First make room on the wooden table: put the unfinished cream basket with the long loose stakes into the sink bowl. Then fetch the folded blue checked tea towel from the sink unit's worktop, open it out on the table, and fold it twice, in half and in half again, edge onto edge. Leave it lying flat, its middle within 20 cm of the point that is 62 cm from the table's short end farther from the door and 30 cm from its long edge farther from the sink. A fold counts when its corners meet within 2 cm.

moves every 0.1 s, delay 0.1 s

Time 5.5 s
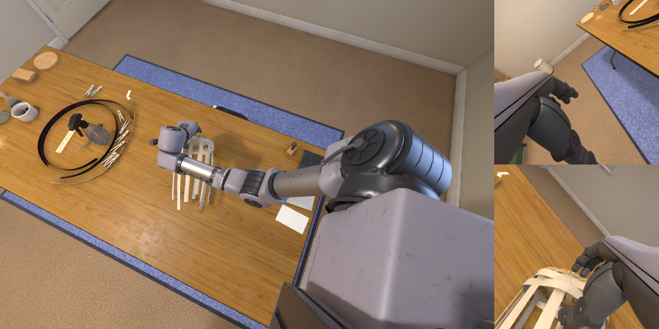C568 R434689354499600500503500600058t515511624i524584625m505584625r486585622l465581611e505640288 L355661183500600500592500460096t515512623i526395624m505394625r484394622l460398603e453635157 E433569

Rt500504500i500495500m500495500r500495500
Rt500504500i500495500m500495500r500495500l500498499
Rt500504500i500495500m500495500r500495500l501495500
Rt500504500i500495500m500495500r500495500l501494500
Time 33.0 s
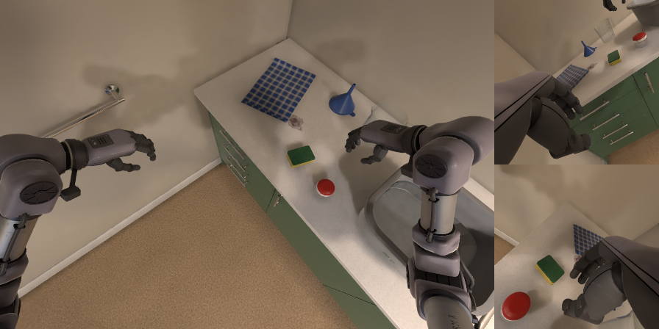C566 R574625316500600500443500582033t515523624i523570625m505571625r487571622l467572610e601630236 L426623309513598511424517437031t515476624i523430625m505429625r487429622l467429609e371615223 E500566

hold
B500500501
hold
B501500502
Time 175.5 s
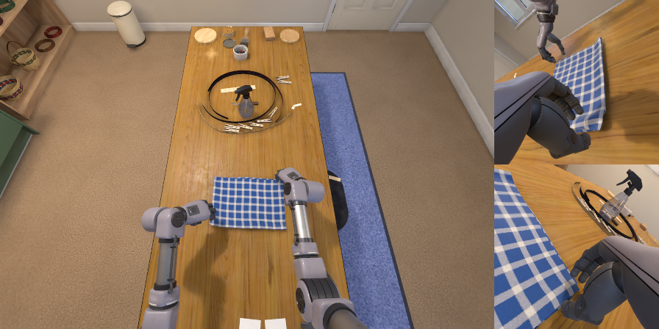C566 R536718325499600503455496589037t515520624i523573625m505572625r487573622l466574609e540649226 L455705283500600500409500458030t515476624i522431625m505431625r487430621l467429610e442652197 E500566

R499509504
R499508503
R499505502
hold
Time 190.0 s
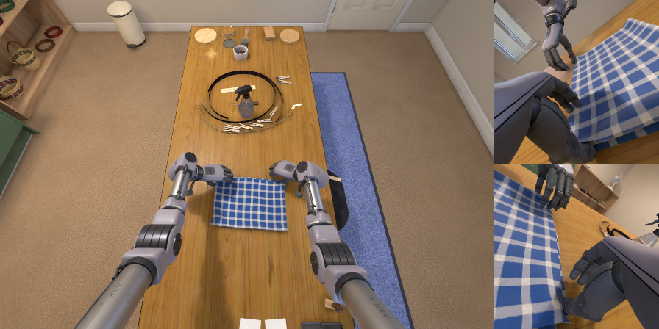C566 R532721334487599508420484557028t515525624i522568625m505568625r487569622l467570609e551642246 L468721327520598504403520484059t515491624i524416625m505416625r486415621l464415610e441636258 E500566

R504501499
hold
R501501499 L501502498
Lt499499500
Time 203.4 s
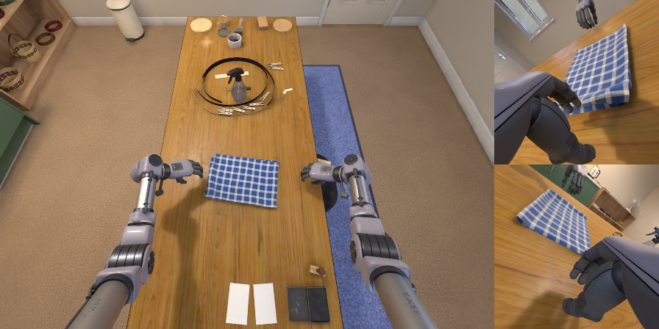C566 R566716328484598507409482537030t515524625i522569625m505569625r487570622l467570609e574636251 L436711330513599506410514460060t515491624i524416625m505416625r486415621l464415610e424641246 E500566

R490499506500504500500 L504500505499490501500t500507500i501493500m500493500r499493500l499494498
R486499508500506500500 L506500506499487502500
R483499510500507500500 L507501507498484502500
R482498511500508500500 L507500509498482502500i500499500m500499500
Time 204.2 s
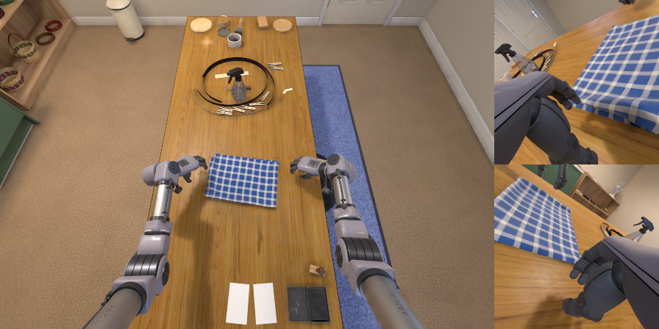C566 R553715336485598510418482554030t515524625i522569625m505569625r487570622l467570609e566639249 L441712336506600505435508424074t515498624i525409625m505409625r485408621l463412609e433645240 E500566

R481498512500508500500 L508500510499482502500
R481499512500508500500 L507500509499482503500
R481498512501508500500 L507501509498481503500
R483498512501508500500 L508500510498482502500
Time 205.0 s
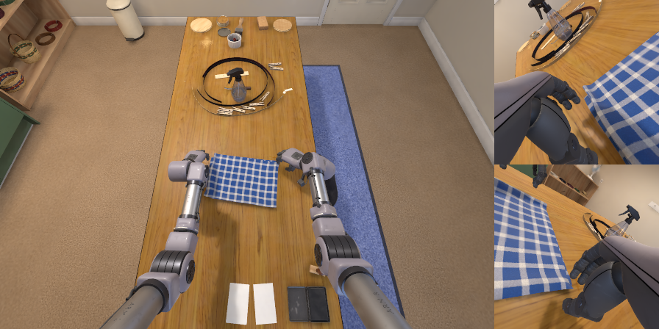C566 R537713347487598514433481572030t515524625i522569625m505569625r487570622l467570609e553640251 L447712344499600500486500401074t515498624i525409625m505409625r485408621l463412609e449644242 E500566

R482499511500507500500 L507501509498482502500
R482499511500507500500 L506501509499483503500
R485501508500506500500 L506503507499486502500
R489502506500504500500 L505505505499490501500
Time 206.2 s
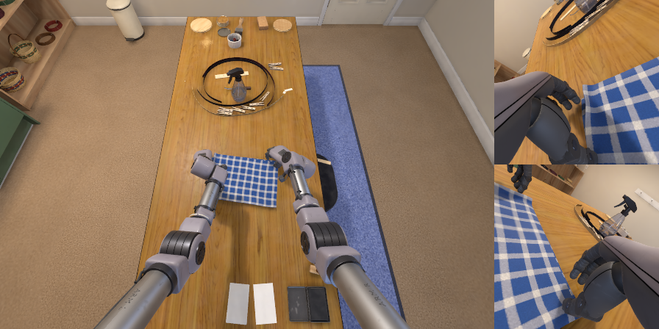C566 R526718353489598516444481581030t515524625i522569625m505569625r487570622l467570609e543634258 L452720349495600496519497402074t515498624i525409625m505409625r485408621l463412609e456637253 E500566

R500503500 L501504500500503500500
R500503500 L501503500500502500500
R500502500 L501502500500502500500
R500501500
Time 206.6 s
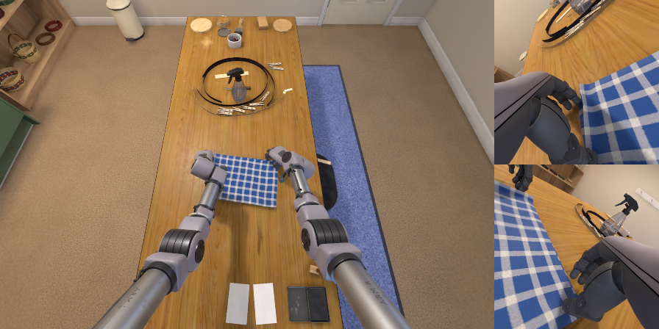C566 R526720353489598516444481581030t515524625i522569625m505569625r487570622l467570609e544633260 L453721349495600496515497401074t515498624i525409625m505409625r485408621l463412609e456636255 E500566

L500501500
hold
hold
hold
R500501500
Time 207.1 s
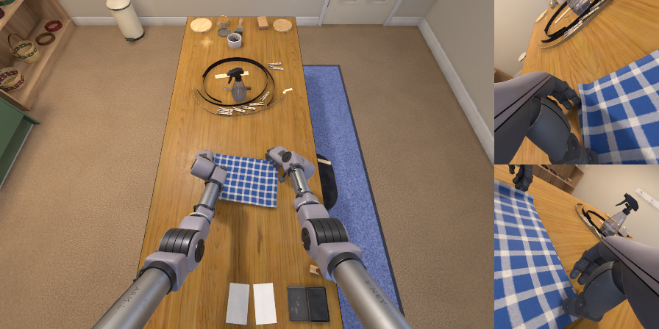C566 R526720353489598515444481581030t515524625i522569625m505569625r487570622l467570609e544632261 L453721349495600496514497401074t515498624i525409625m505409625r485408621l463412609e456636255 E500566

R500502500 L500501500
R500502500 L500502500
R500503500t501500499 L500503500
hold
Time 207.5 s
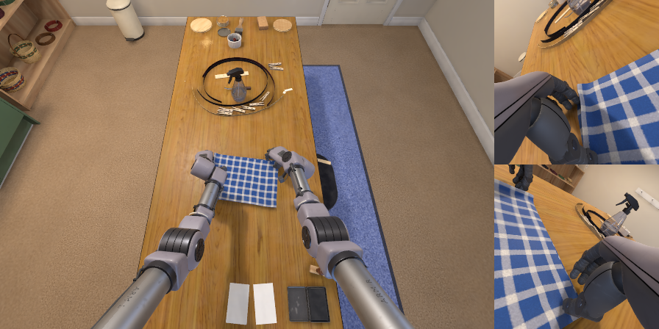C566 R526720353489598515444481581030t515524625i522569625m505569625r487570622l467570609e544632261 L453722349495600496514497401074t515498624i525409625m505409625r485408621l463412609e456636255 E500566

L499502500t501500500
hold
R499501499
hold
Rt500500501 L500502499
R500502499
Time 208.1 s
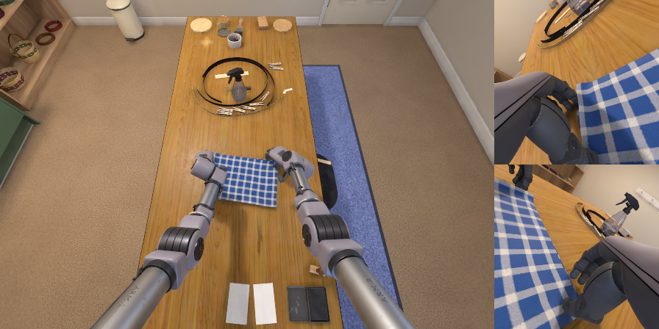C566 R526721354489598515444481581030t515524624i522569625m505569625r487570622l467570609e544631262 L453722349495600497514497401075t515498624i525409625m505409625r485408621l463412609e456635256 E500566

Li500499500
hold
R499502498t499500500
Li500498500
Lt500499500
L500503498
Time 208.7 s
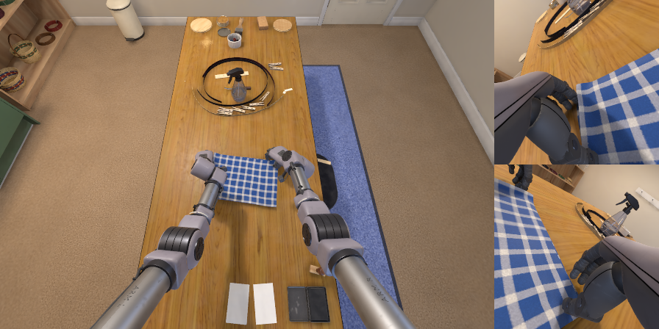C566 R526721354489598515444481581030t515525624i522569625m505569625r487570622l467570609e544630263 L453722349495600497514497401075t515499624i525409625m505409625r485408621l463412609e456635256 E500566

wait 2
Lt500501500i500496500m500498500r500498500l499496498
L500503497t500502500
Rt499499500 L500503496t500503500i500495500m500497500r500498500l499495498
L500503496t500503500i500496500r500498500l499495498
L500503496499500500500t500504500i500495500m500497500r500498500l499494498
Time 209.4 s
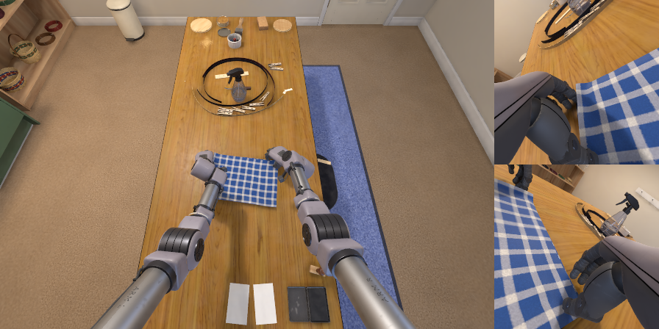C566 R526721354489598515444481581030t515525624i522569625m505569625r487570622l467570609e544630263 L453722349495600497514498401079t515500624i525406626m505406625r485406621l463411609e456636255 E500566

L500503496i500496500r500498500
L500503496t500503500i500495499m500497500r500497500l499495498
L500503496
Rt500499501
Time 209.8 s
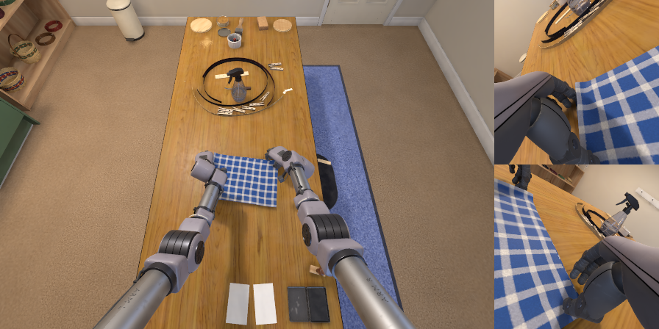C566 R526721354489598515444481581030t515524624i522569625m505569625r487570622l467570609e544630263 L453722348495600497514498401086t515504624i525402626m505403625r485403621l462405607e456637254 E500566

L500503498m500499500
Li500499500
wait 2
L500503498499500500500i500499500
R500502498t500499500 L500503498500500500500i500500501
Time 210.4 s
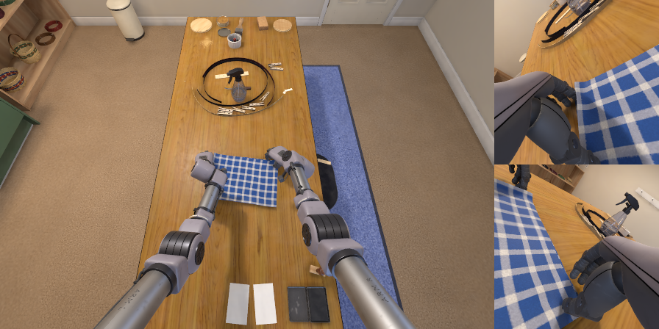C566 R526720354489598515444481581030t515524625i522569625m505569625r487570622l467570609e544630263 L453723348495600497514498401088t515505624i525400625m505402625r485402621l462404606e456637253 E500566

Lt500501500i500501500
L500503497500500500500
hold
Rt499500499
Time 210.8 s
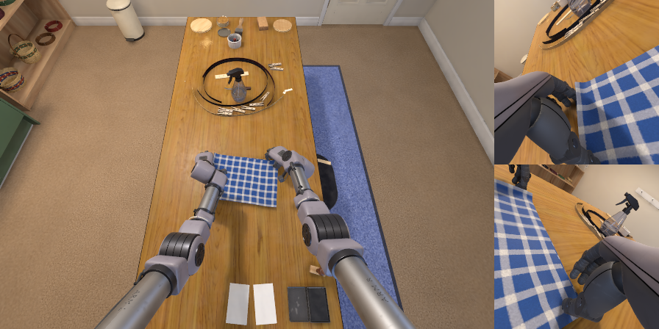C566 R526720354489598515444481581030t515524625i522569625m505569625r487570622l467570609e544630263 L453723348495600499514500401088t515505624i525401625m505402625r485402621l462404606e456637252 E500566

hold
L500504497
Li500501500
hold
R500502498 L500504497
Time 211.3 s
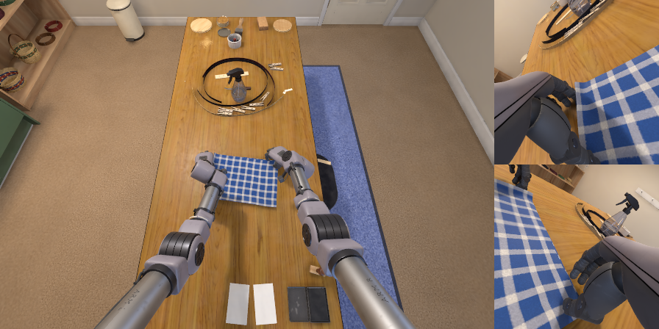C566 R526721354489598515444481581030t515524624i522569625m505569625r487570622l467570609e544630263 L453723348495600498514499401089t515505624i525401625m505402625r485402621l462404606e456637253 E500566

Rt500500501
R500502498 Lt501500500i500501500
R500503498
R500503498 Li500501501
R500502498 L500503497499500500500i500502501
hold
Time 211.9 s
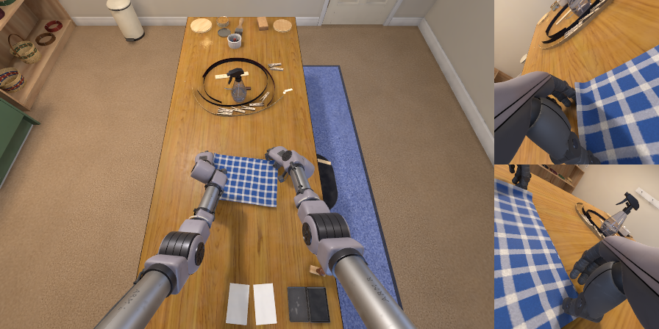C566 R526721354489598515444481581030t515525624i522569625m505569625r487570622l467570609e544630263 L453723348495600498514499401089t515505624i525401625m505402625r485402621l462404606e456637253 E500566

L500504497t501502500i500500501m500498500r500498500l500498499
Rt499499500 L500504496
R500502497 L500504495t501504500i500497500m500497500r500497500l499497499
L500504494
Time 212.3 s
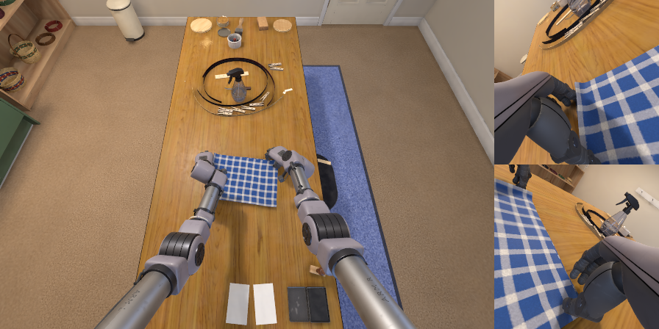C566 R526721354489598515444481581030t515525624i522569625m505569625r487570622l467570609e544630263 L453722348495600499514499401090t515506624i525402627m505400625r484400622l461403606e456637253 E500566

Rt500498500 L501504494t500505499i501495499m500497500r500497500l499497499
Li501495499
L500503496i500496499r500498500
Rt500498501 L500503496i500496499
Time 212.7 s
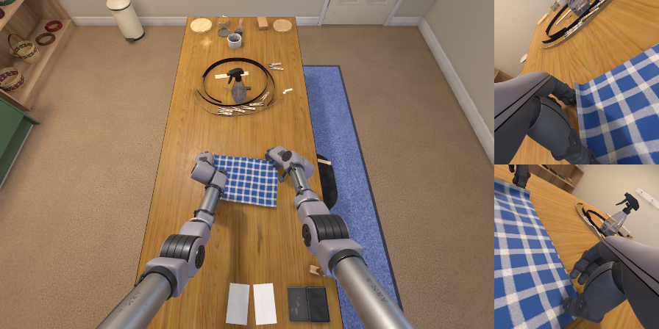C566 R526721354489598516444481581030t515525624i522569625m505569625r487570622l467570609e544631263 L453723347495600499514499401096t515510624i526398625m505397625r484397622l461401605e456638251 E500566

Lt500502499
R500503498t500497501
R500503498
hold
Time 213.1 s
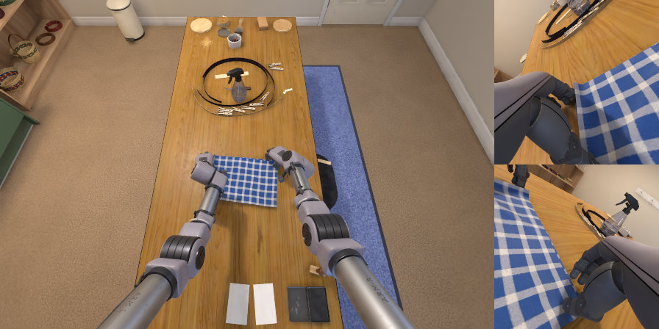C566 R526721354489598516444481581030t515525625i522569625m505569625r487570622l467570609e544630263 L453723346495600498514499401096t515511623i526396625m505397625r484396622l461401605e456638251 E500566

hold
L500501499t499500500i500499500
R500502497 L500502499t499499500
L500501499t500498500
L500500498t500497500
L500498499t500496501i500501500
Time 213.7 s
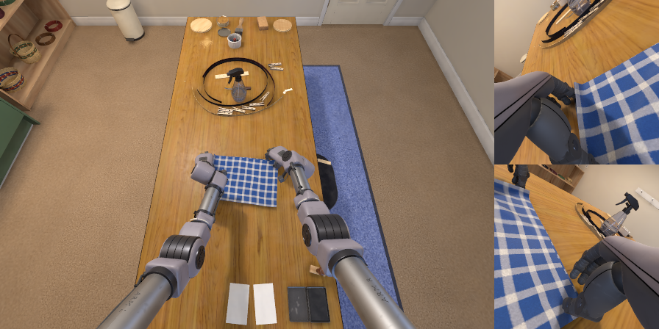C566 R526721354489598515444481581029t515525625i522569625m505569625r487570622l467570609e544631263 L453723346495600498514499401096t515510623i526395625m505397625r484396622l461401605e456638251 E500566

L500496500t500497502i500504501m500502500r500502500l500501500
Rt500496500 L500493500t500499501l500501500
L500490500t500495500i500503500l500501501
R500503498 L500489501499502501500t500492500i499505500m500504500r500504500l500502501
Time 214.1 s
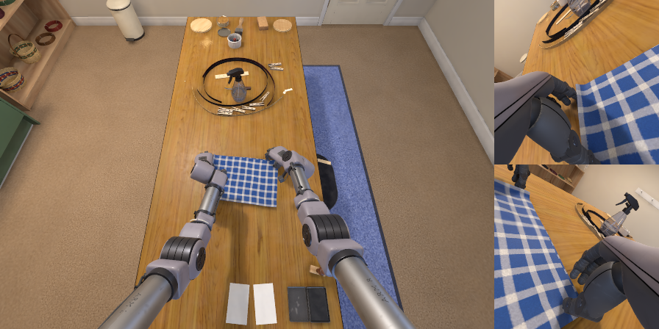C566 R526720354489598516444481581030t515525624i522569625m505569625r487570622l467570609e544631263 L453721346495600498514498401094t515507624i526398625m505398625r484398622l462404606e456639250 E500566

L500490502499505502500t500490500i499508500m500507500r501507500l501504502
L500492503499508503500t500490500i499509500m500509500r501510500l502508503
L501495503499510504500t500495500i499510500m500510500r501510500l502509502
L502496505499511505500t500495500i500505500m500510500r500505500l501503501
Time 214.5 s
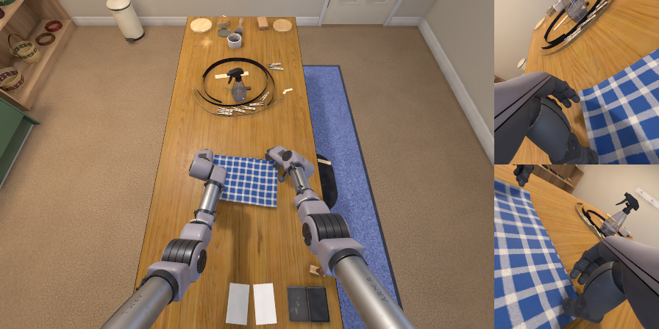C566 R526721354489598516444481581030t515524624i522569625m505569625r487570622l467570609e544630263 L453716347492600497507497400075t515496625i525407625m505405625r485405622l463409608e457639249 E500566

L502498504498513505500i500505500m500505500r500505500l501502500
L502499503498513505500t500499500i500501500m500499500r500505500l500502500
Rt499497501 L501498504498513505500t500485499i499508500m500503500
L502498504498513505500t499500500i500501500m500502500r500501500
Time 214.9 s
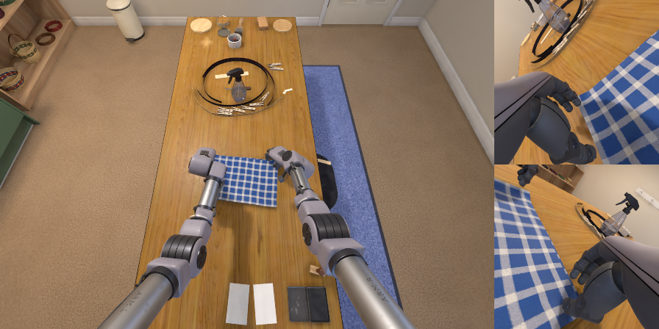C566 R526721354489598516444481581030t515524624i522569625m505569625r487570622l467570609e544630263 L453715349484599497488495401063t515492624i524414625m505413625r486414622l464415610e457638251 E500566

Rt499496501 L502498504498513505500t500494500i500504500m500504500r500501500
L502498504498513505500t500506500i500498500m500501500
L502498504499513505500
L502498503499512504500
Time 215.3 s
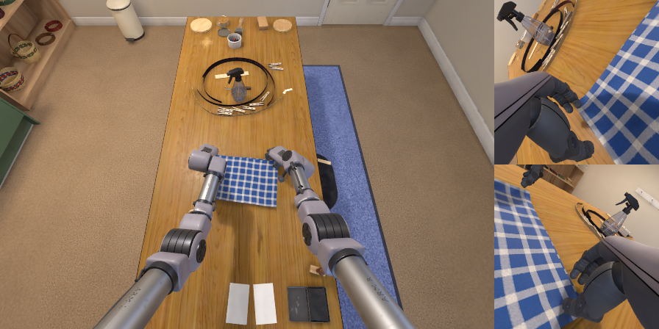C566 R526721354489598515444481581030t515524624i522569625m505569625r487570622l467570609e544630263 L454714351476597498469491405054t515486625i524418625m505416625r486416622l464416609e457635255 E500566

L502498503498511504500
L501499503499508503500
R500502498 L500500501499505502500
R500502497 L500500500
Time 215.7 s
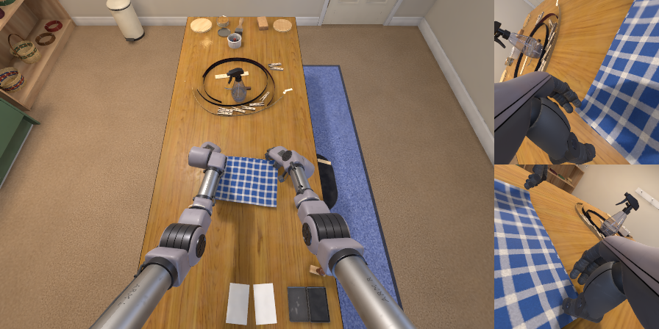C566 R526721354489598515444481581030t515524624i522569625m505569625r487570622l467570609e544630263 L454713353470595501455487412059t515490624i524416625m505416625r486416622l464416609e457633258 E500566

hold
hold
hold
R500503498
hold
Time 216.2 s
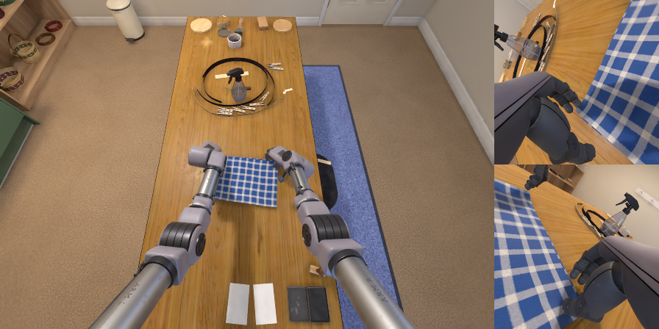C566 R526720354489598516444481581030t515524624i522569625m505569625r487570622l467570609e544631263 L454713353469595501453486413059t515490624i524416625m505416625r486416622l464416609e457633258 E500566

L500501499
L499503500
L498506501
L496508502501500500500
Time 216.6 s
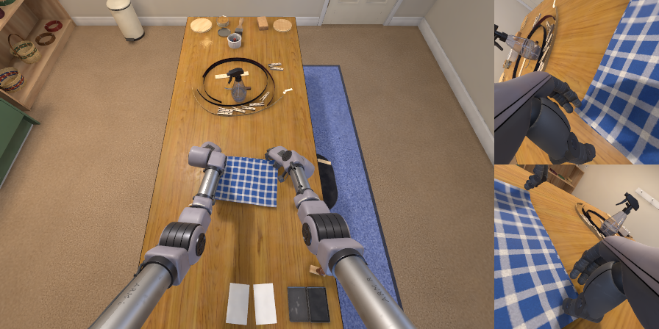C566 R526721354489598515444481581030t515524624i522569625m505569625r487570622l467570609e544630263 L454714353469595501453486413059t515490624i524416625m505416625r486416622l464416609e457633259 E500566

L496509502
L496509502
R500502498t500497501 L495507501
L495505500
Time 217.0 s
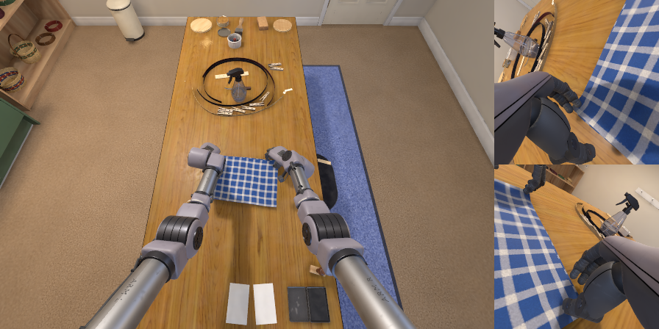C566 R526721354489598515444481581030t515524624i522569625m505569625r487570622l467570609e544630263 L453717354469595502453486413059t515490624i524416625m505416625r486416622l464416609e455630262 E500566

R500502497 L495504500
L496502501
L496502500
L496503500
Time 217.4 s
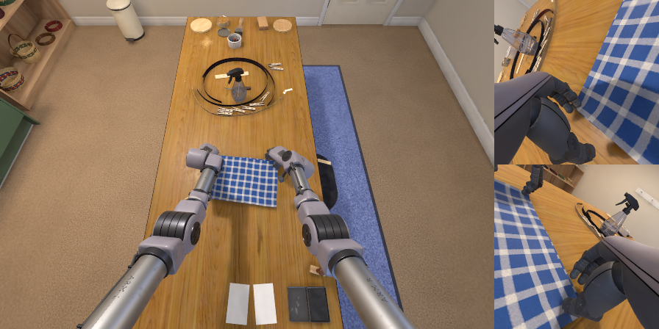C566 R526720354489598516444481581030t515524625i522569625m505569625r487570622l467570609e544631263 L451719354469595502453486413059t515490624i524416625m505416625r486416622l464416609e454628265 E500566

R500503498t500497500 L497503500
L498501500
L499501500
hold
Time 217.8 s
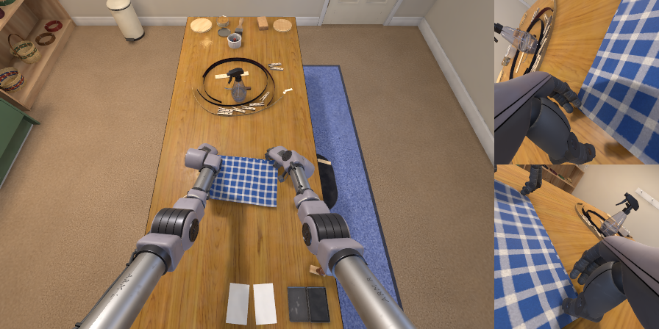C566 R526720354489598516444481581030t515524625i522569625m505569625r487570622l467570609e544630263 L449720355469595502453486413059t515490624i524416625m505416625r486416622l464416609e453627266 E500566

L499500500
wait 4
L500501499
hold
Rt499497500
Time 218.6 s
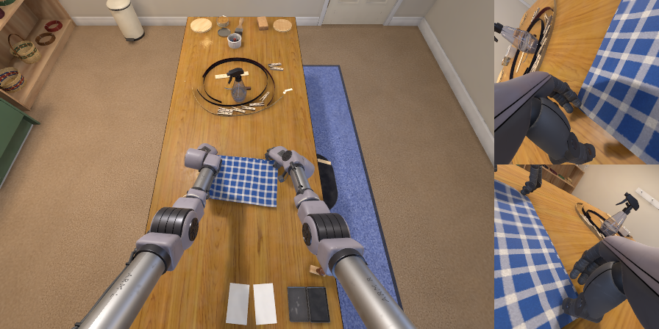C566 R526721354489598515444481581030t515524624i522569625m505569625r487570622l467570609e544630263 L449720355469595502453487413059t515490624i524416625m505416625r486416622l464416609e453627266 E500566

L499502499
hold
L499501499500500500500
Li500499500
hold
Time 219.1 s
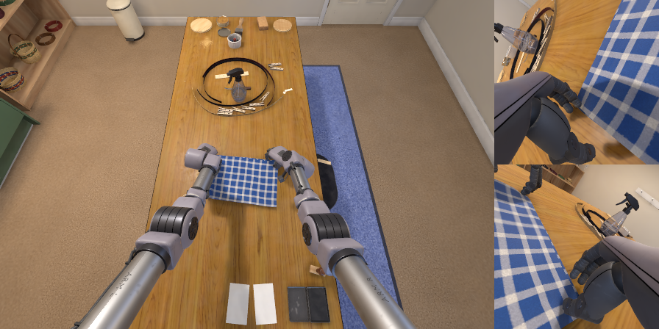C566 R526721354489598515444481581030t515524624i522569625m505569625r487570622l467570609e544630263 L449720355470595502453487413059t515490624i524416625m505416625r486416622l464416609e453626267 E500566

Rt500497501
hold
Li500499500
hold
L500500499500500500500
hold
L500500499
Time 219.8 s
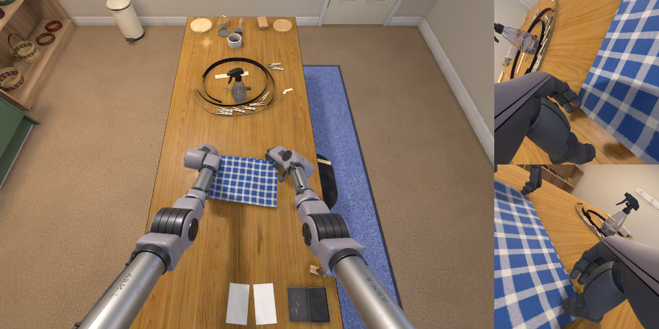C566 R526721354489598515444481581030t515524624i522569625m505569625r487570622l467570609e544630263 L449720355470595503453487413059t515490624i524416625m505416625r486416622l464416609e453627266 E500566

L499497498i500499500
L499493497
L499490495
L499487493499501500500i500501500
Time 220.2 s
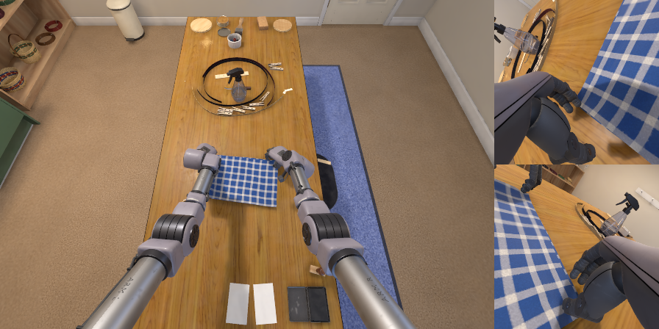C566 R526721354489598515444481581030t515524624i522569625m505569625r487570622l467570609e544630263 L449718354470595502453487413060t515490624i524415625m505416625r486416622l464416609e453630263 E500566

L499487486498504499500
L498489481498506498500
L496492474496510497500
L496495470495513496500
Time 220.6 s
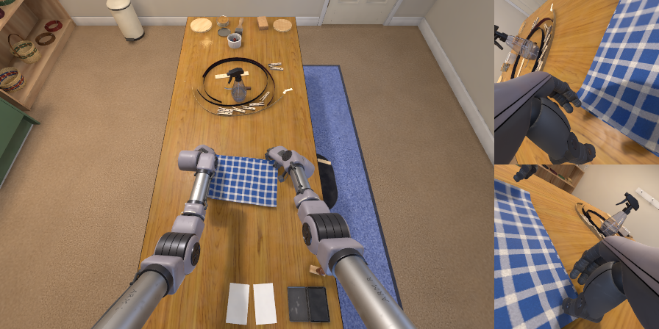C566 R526721354489598515444481581030t515524624i522569625m505569625r487570622l467570609e544630263 L448713347472596502447486417059t515490624i524416625m505416625r486416622l464416609e453638253 E500566

L496497468495515495500
L497499466494516495500
L496499466494516495500
L496499466493516495500
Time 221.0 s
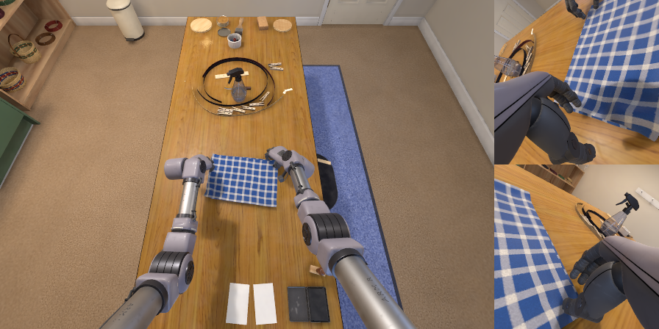C566 R526721354489598515444481581030t515524624i522569625m505569625r487570622l467570609e544630263 L447711333479598500428484432059t515490624i524416625m505416625r486416622l464416609e449644242 E500566

L496499466493516495500
L496500468494515495500
L496504472495512496500
L498507477496509497500
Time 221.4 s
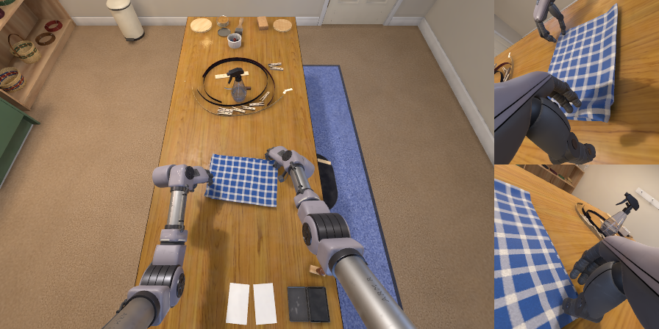C566 R526721354489598515444481581030t515524624i522569625m505569625r487570622l467570609e544630263 L446711318485599496413485452059t515490624i524416625m505416625r486416622l464416609e443648234 E500566

L499511484497505498500
L499513490
L499513495
L500511497
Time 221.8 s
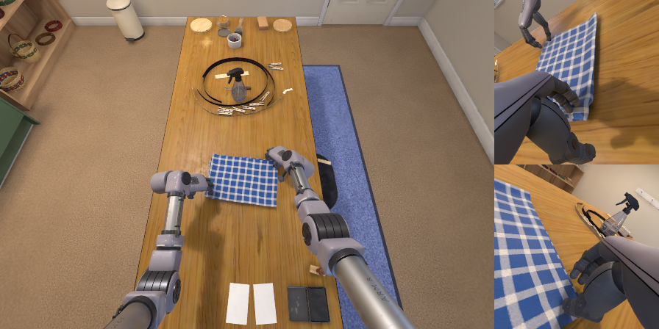C566 R526721354489598515444481581030t515524624i522569625m505569625r487570622l467570609e544630263 L445716312487599494410486459059t515490624i524416625m505416625r486416622l464416609e440649230 E500566

L500508499
L500506500
L500504500
L500503500
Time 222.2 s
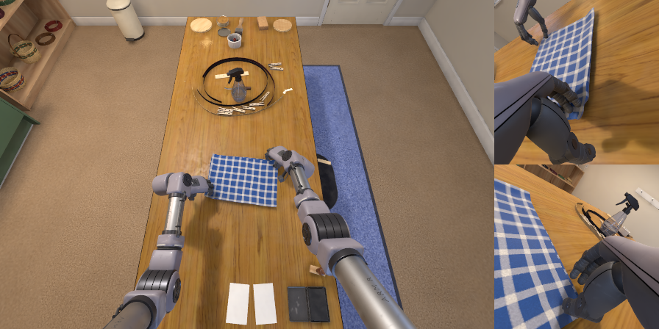C566 R526721354489598515444481581030t515524624i522569625m505569625r487570622l467570609e544630263 L445719312487599494410485458059t515490624i524416625m505416625r486416622l464416609e440649231 E500566

hold
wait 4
L500500499
L500499499
R500501497 L500498499
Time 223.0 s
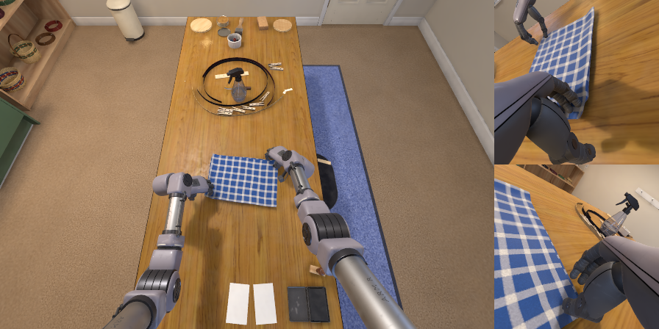C566 R526721354489598515444481581030t515524624i522569625m505569625r487570622l467570609e544630263 L445719312487599494410486458059t515490624i524416625m505416625r486416622l464416609e440649231 E500566

L500498500
R500500498 L500497500
R500499499 L500496500
R500497499 L499494500
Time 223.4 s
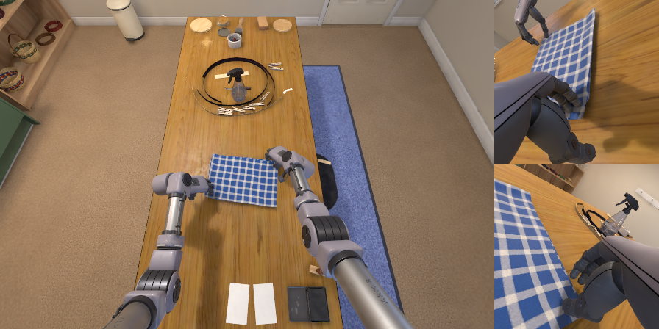C566 R526720354489598515444481581031t515523625i522569625m505569625r487570622l467570609e544631262 L445718312487599494410486458059t515490624i524416625m505416625r486416622l464416609e440649231 E500566

R501494499 L498491500
R502492500t500501500 L497488501
R503492500t500500499i500502501m500502500r500502500l500502500 L496487502
R507492499500499500500t500496499i501506500m500506500r499506500l499505500 L493486506500499499500
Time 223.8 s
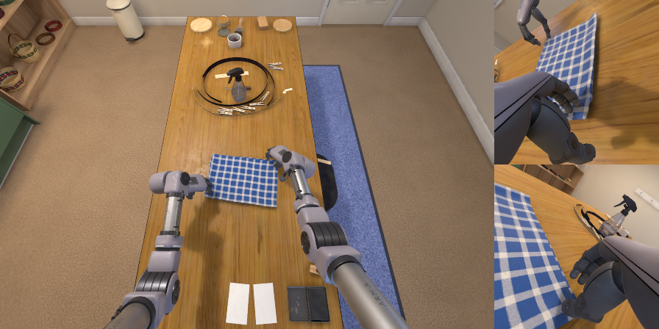C566 R527717353489598516444481581032t515522625i522569625m505569625r487570622l467570609e544634259 L444714312487599494410486458059t515490624i524416625m505416625r486416622l464416609e440649230 E500566

R513493497500497499500t500492500i501509500m500509500r499509500l498508500 L490487509501497498500
R521495495500495499500l498507500 L487490514501494498500
R528498493499494499500m500504500 L485492518501492498500
R532498493499494500500 L482493521502491498500
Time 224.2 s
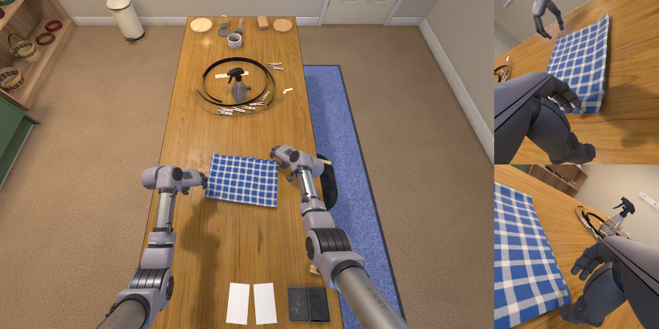C566 R534715351489598515440482578048t515515625i523578625m505578625r486579622l465579609e547637255 L440709317490599494413488452059t515490624i524416625m505416625r486416622l464416609e436648232 E500566

R532498493499493500500i500501500 L481495522503491497500
R534499491499493499500 L480495522502491497500
R534499492499493499500 L481495521502491497500
R535499491499493499500 L481494522503490497500
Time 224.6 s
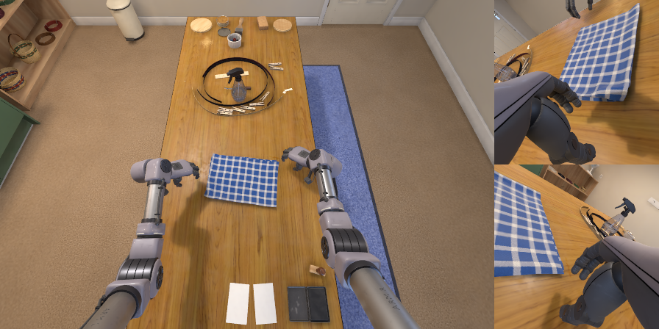C566 R548714348489599512432484571050t515515625i523579625m505579625r486579622l465579609e557637255 L431706327495600496420493441059t515490624i524416625m505416625r486416622l464416609e429646238 E500566

R533499492499493500500 L482495521502490497500
R530500493499493500500 L483496520502491498500
R527499494499494499500 L485496518502493498500
R520499495499496499500 L489497513501495499500
